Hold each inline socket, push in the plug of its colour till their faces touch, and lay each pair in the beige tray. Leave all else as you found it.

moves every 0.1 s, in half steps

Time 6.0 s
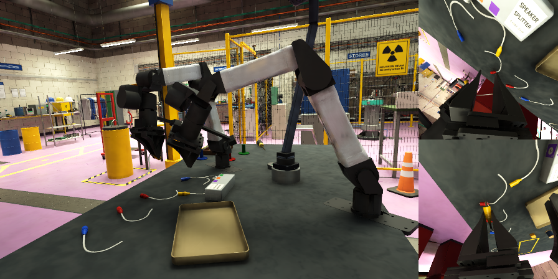C509 R454545453496598479589494454013 L481547443451576542487541410029

R515460454473596456500 L435576527499496502500
R513456454474596454500 L438570530499496502500
R512438455470594455500 L445562529499498502500
R509422457465592455500 L456552528
R507428462466584458500 L468536523499500502500
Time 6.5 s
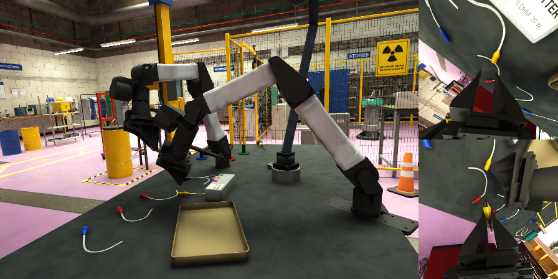C509 R455538447502593464550468420013 L472561446453578541489541409029

R503438467469574463500
R503446475474558473500
R502458482479542482500
hold
hold
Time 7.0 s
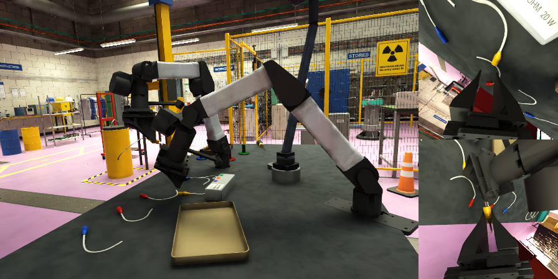C509 R455531444503588453516453413013 L471563447453578541488540409029

R501486496493510495500
hold
R500488500
hold
hold
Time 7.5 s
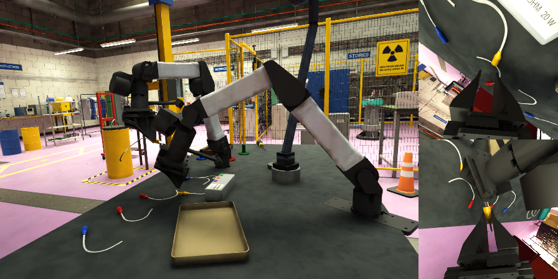C509 R455531443503588452513452413013 L471563447453578541488540409029

hold
L493502508502496511500
L500504506504494518500
L511512506503494520500
L522510504504494518500
L505490508
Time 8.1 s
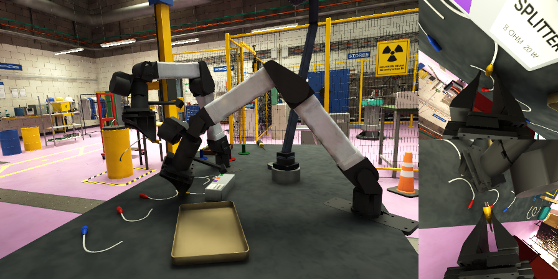C509 R455531443503588452513452413013 L475570446451578540490540409029

L490478509
L493504508502498511500
L500532506499498502500
L503538503
L503540503499498497493
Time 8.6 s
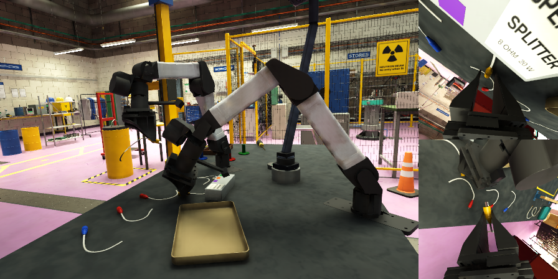C509 R455531443503588452513452413013 L475570447447575540488541409029

L505542504
L508542503497498497493
L508540503
hold
hold
